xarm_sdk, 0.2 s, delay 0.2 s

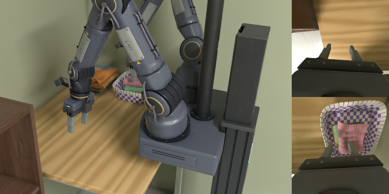R 365 -316 123, 0 -12 -99, 3 -99 12, 50. L 372 212 153, 14 -1 -99, -17 -98 -2, 61. Base. Camera -229 1159 866, 30 -83 -48, -93 -36 3
right.set_servo_cartesian([364.8, -315.5, 122.9, 173.2, 0.0, 1.9])
right.set_gripper_position(383)
left.set_servo_cartesian([371.8, 212.3, 152.6, -179.0, -7.7, -10.1])
left.set_gripper_position(472)
base.move(0.0, 0.0, 0.0)

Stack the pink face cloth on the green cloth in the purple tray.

right.set_servo_cartesian([387.7, -310.2, 172.5, 179.4, 0.0, 0.5])
left.set_servo_cartesian([371.9, 212.4, 152.5, -179.0, -7.7, -10.1])
